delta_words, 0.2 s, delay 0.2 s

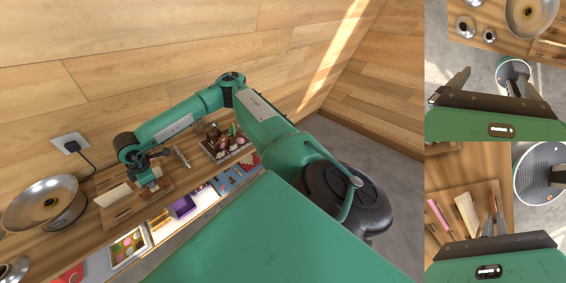R -233 508 268, 0 100 -1, 60 -1 -80, 7. L -538 285 -10, 0 100 0, 78 0 63, 110. Base. Camera 599, 0 71 70, 100 0 0

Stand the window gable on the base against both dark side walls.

R right 2 up 19 away 3 close 1 B500500500
